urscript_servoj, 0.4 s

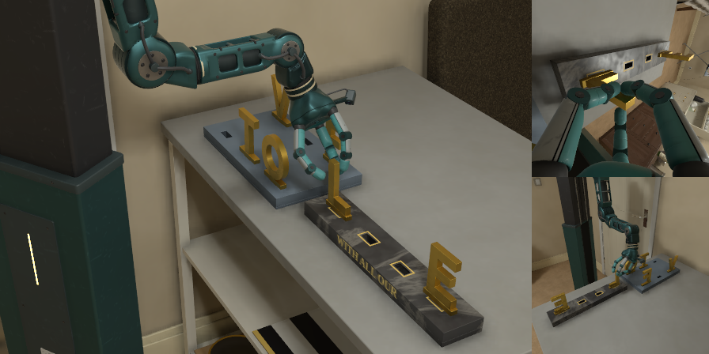R joints 35 2 88 -10 -69 110, 307 -309 115, -35 -65 -68, -75 -24 61, 21, tips 0 -9 153, 8 5 153, -34 20 152. Torso joints 833. Base. Camera -932 -859 895, 75 42 -51, 49 -87 -1
servoj([0.6053, 0.0368, 1.5428, -0.1734, -1.1970, 1.9212])
rq_move(218)
set_thumb([0.000, -0.009, 0.153])
set_index([0.008, 0.005, 0.153])
set_middle([-0.034, 0.020, 0.152])
set_torso([0.833])
set_base([0.000, 0.000, 0.0000])

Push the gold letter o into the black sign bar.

servoj([0.5669, 0.0647, 1.6288, -0.1818, -1.3161, 1.9396])
rq_move(220)
set_thumb([0.000, -0.008, 0.152])
set_index([0.007, 0.004, 0.153])
set_base([0.000, 0.000, 0.0002])
